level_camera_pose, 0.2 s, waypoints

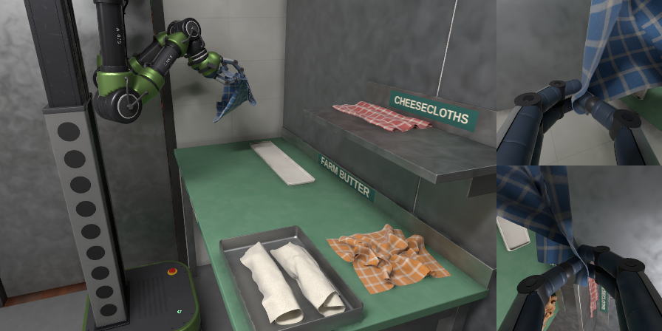R -33 173 1243, 88 39 29, 37 -92 13, 0, tips 0 -2 144, 12 7 146, -12 6 146. L -105 174 1464, 88 39 28, -37 92 -12, 0, tips 0 2 145, 12 -6 146, -12 -6 146. Base. Camera 1393, 0 39 92, 100 1 0
R492543561588539529537408513000t500500500i500500500m500500500 L474543616588539528463592488000t500500500i500500500m500500500 B500500500

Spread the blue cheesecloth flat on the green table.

Rt500517490i500485493m500486493 Lt500482489i500515492m500515493
